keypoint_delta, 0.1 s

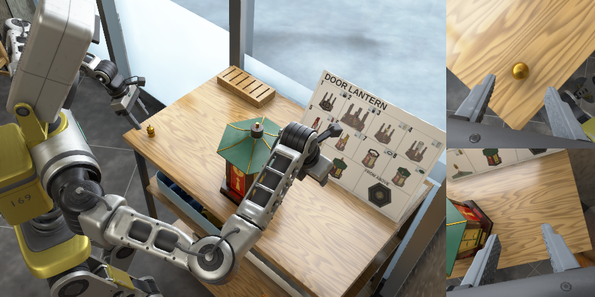R 206 839 677, 30 90 30, 70 0 -71, 51. L -296 1057 1102, 41 91 -9, -21 0 -98, 61. Base. Camera 1133, -1 74 67, 100 1 0

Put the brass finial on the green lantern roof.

R500500500 L510518499
